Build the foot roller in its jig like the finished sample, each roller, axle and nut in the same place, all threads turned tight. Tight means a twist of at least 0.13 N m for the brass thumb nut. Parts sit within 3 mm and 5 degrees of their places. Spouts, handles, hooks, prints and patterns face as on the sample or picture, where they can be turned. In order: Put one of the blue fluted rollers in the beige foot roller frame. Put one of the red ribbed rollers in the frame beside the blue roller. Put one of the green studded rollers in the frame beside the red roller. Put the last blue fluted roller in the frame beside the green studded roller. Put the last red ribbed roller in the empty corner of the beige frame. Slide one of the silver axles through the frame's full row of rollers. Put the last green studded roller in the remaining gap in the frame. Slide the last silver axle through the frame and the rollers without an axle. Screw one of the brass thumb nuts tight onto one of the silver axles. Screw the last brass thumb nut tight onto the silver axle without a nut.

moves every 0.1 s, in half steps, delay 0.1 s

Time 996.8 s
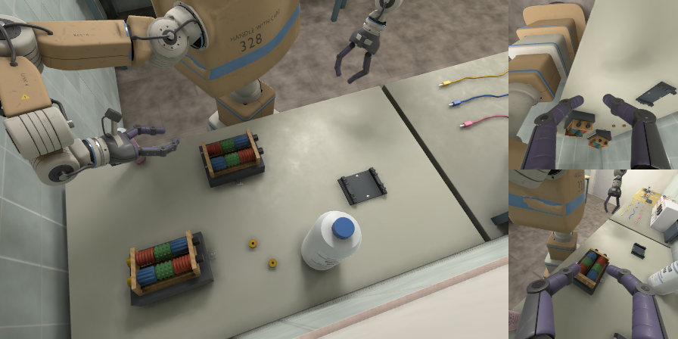C564 R444645344567550555571481432039t500472646i500528647e383594359 L571680426469589467572500431029t500523646i500478646e610608500

R551454478484510459500
R563454467481512454500
R571462455476512457500
R576474446474510462500
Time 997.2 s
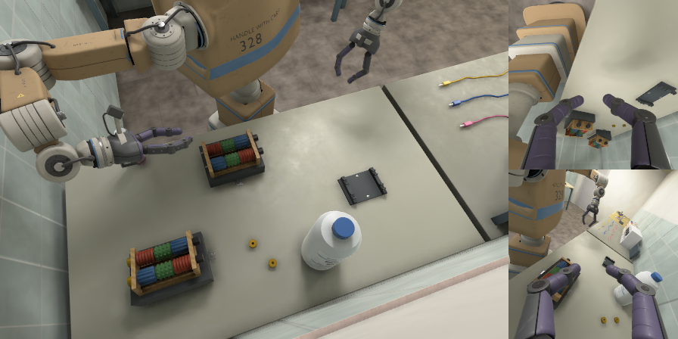C564 R458635336585531543553449432038t500472646i500527647e376615363 L571680426469589467572500431029t500523646i500478646e610608500

R582482440472510468500
R583492438470510474500
R581502435466508481500
R579512435464506487500
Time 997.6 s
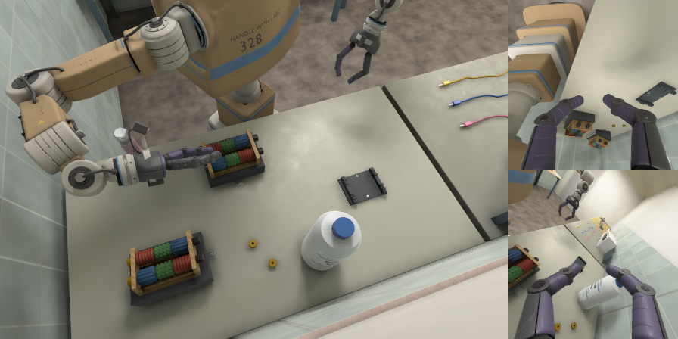C564 R475633323591522534539428442038t500472646i500527647e380622356 L571680426469589467572500431029t500523646i500478646e610608500

R575522436464504495500
R571530434464502501500
R569540436462498507500
R568548438460494513500
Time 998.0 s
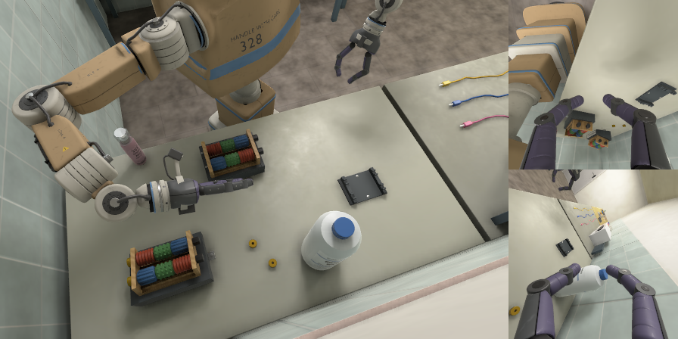C564 R491638308592527528536415463038t500472646i500527647e390620342 L571680426469589467572500431029t500523646i500478646e610608500

R563556440460490519500
R555562446459488523500
R547568452460484527500e598476447
R541572456459478531500
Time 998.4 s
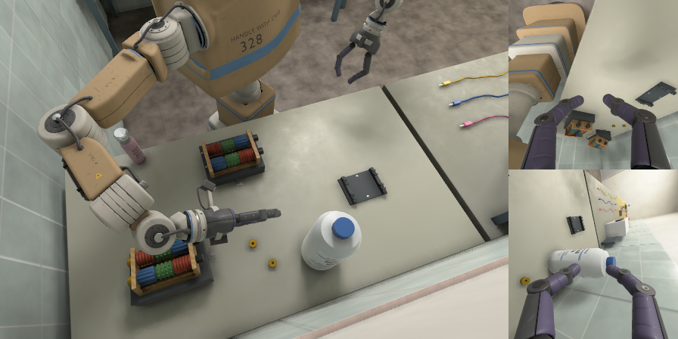C564 R505654294583550525552415497038t500472646i500527647e414616325 L571680426469589467572500431029t500523646i500478646e610608500

R532570464461476532500
R524572472462474534500
R515572478464470535500
R512570483466468535500
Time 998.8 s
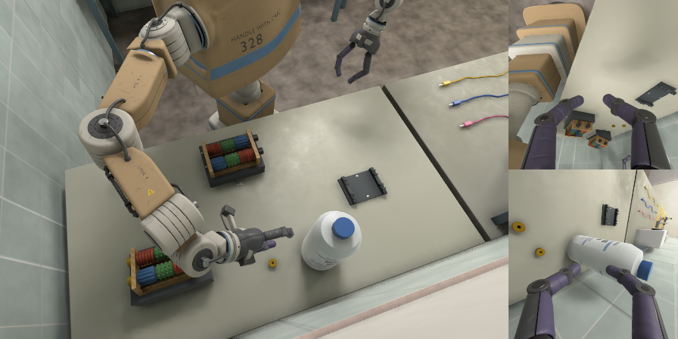C564 R511671286563574524567433531038t500472646i500527647e437610320 L571680426469589467572500431029t500523646i500478646e610608500

R508566488466468535500
R505564491468466536500
R500562494470464535500
R499558497473464533500
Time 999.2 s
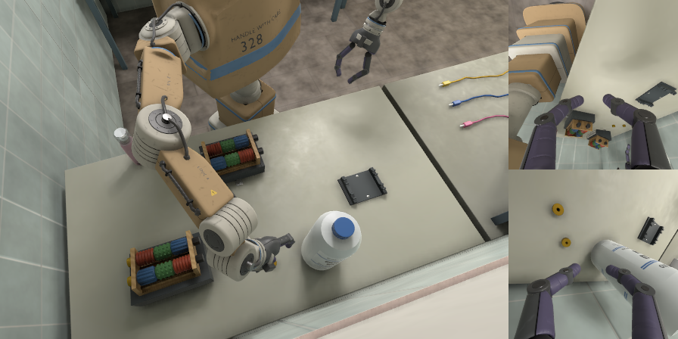C564 R511684283540590518569457558038t500472646i500527647e453608321 L571680426469589467572500431029t500523646i500478646e610608500

R496556501473464533500e588530521
R493554502475464532500e581536523
R494548506480466529500e567530526
R494540506481470526500e556530522
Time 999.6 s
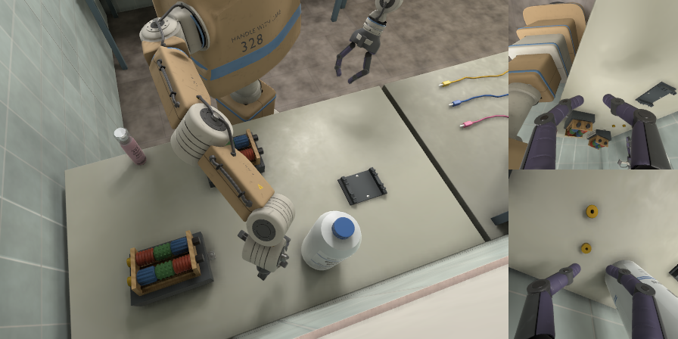C564 R510698282510599507553489584038t500472646i500527647e474614326 L571680426469589467572500431029t500523646i500478646e610608500

R494526505486480519500e538524520
R494516505492488512500
R496508505496494505500
R496502505
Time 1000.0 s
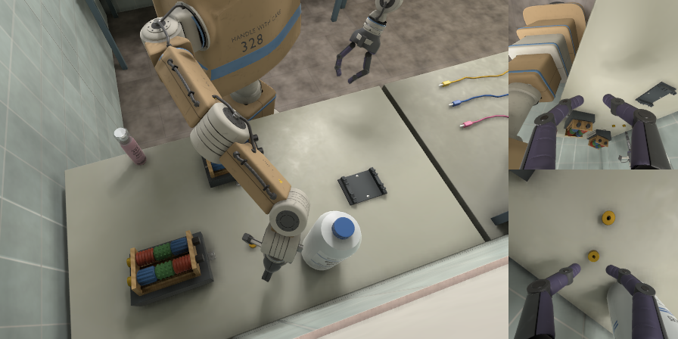C564 R509703282500600500544500590038t500472646i500527647e478617329 L571680426469589467572500431029t500523646i500478646e610608500

hold
hold
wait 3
R496496507
hold
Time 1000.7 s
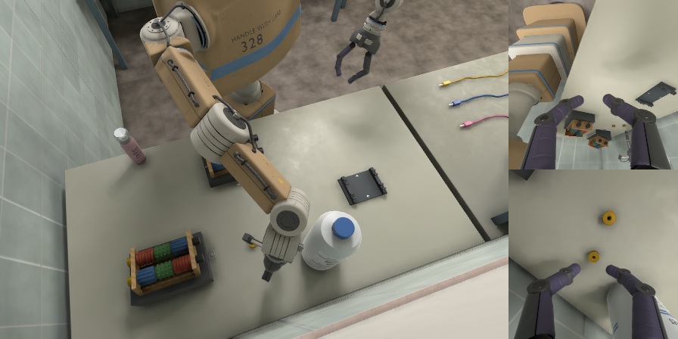C564 R509703282500600500544500590038t500472646i500527647e479617329 L571680426468589467572500431029t500523646i500478646e610608500

hold
hold
R494504505t500503499i500496499
R494512506t500507498i500490497
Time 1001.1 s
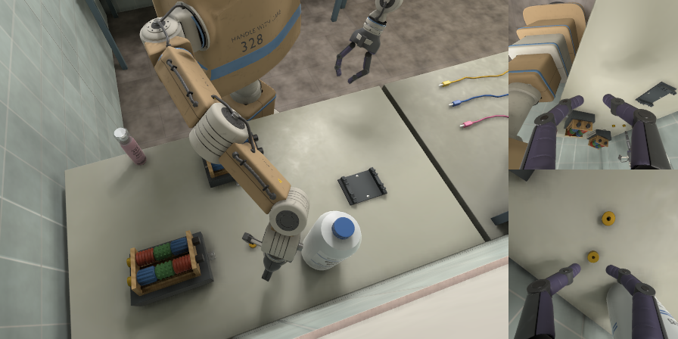C564 R509703282500600500544500590038t500472646i500527647e478617328 L571680426468589467572500431029t500523646i500478646e610608500

R496520507t500503499i500495499e512530508
R496528505t500507499i500490498e518538508
R496534505t500498501i500504502e512534508
R496532505t500497501e512532508
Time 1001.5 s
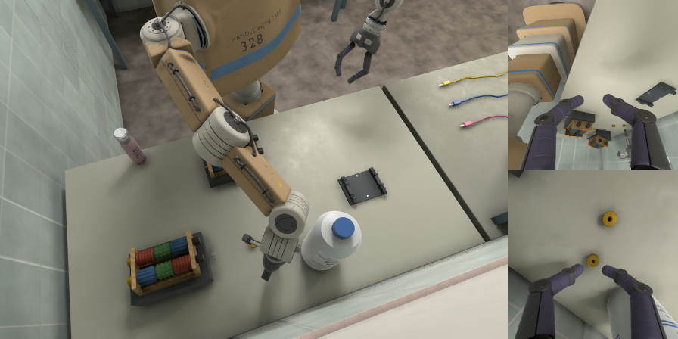C564 R509708283500600500544500590026t500477645i500520645e479622329 L571680426469589467572500431029t500523646i500478646e610608500

R496528505e512532510
R496520505e508524507
R496510505i500501500e506516506
R496504505e508510502
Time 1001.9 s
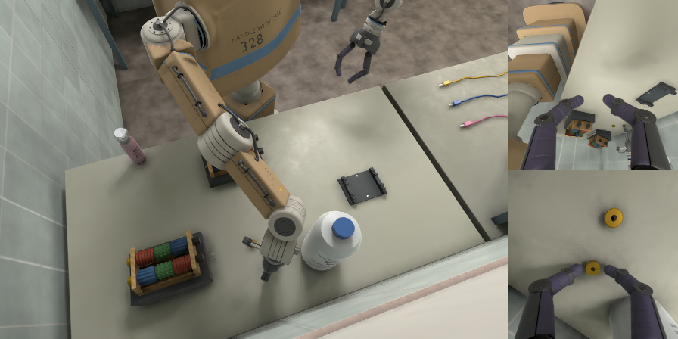C564 R509715283500600500544500590033t500475646i500524647e480627330 L571680426468589467572500431029t500523646i500478646e610608500

R496500505e505508504
Re504504501
hold
Rt500505500i500495500
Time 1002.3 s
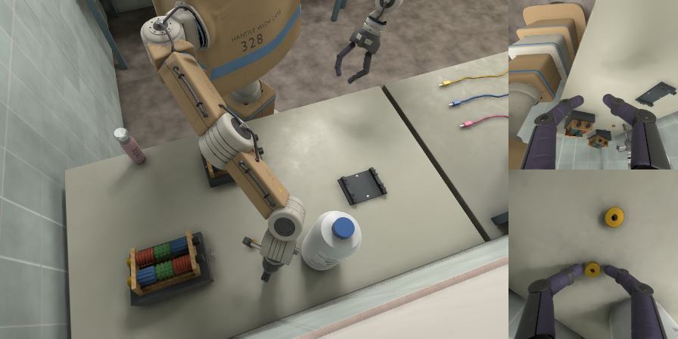C564 R509716283500600500544500590033t500475646i500524646e481628330 L571680426468589467572500431029t500523646i500478646e610608500

hold
hold
Rt500505500i500495500
Rt500505500i500495500
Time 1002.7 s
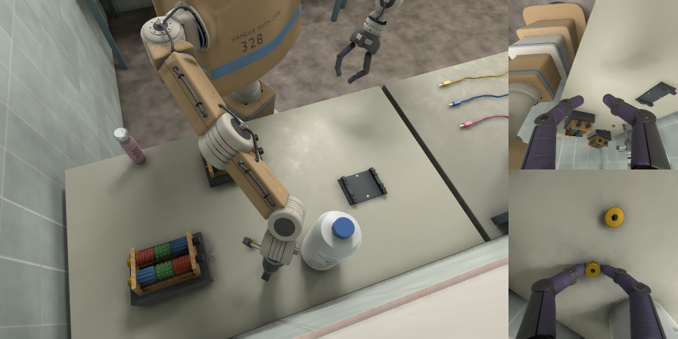C564 R509716283500600500544500590025t500479646i500520646e481628330 L571680426468589467572500431029t500523646i500478646e610608500

Rt500502500i500495500
Rt500502499i500495498
Rt500507497i500488495
Rt500513495i500481492
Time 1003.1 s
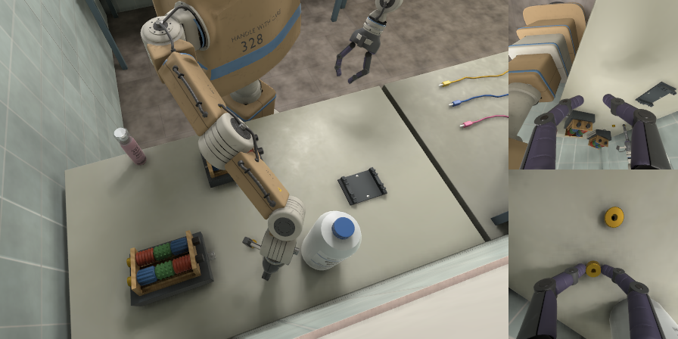C564 R509716283500600500544500590021t500480646i500519647e481628330 L571680426468589467572500431029t500523646i500478646e610608500

Rt500513495
Rt500514495i500482493
hold
Rt500513495
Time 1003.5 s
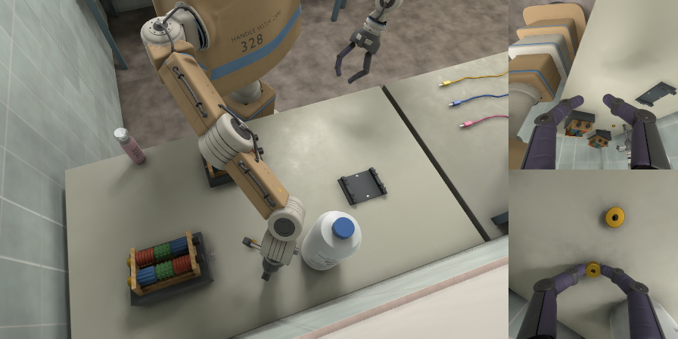C564 R509716283500600500544500590019t500482646i500517646e481628330 L571680426468589467572500431029t500523646i500478646e610608500

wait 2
R496490505
R498480508
R498464514499496496500
R500448521497492491500
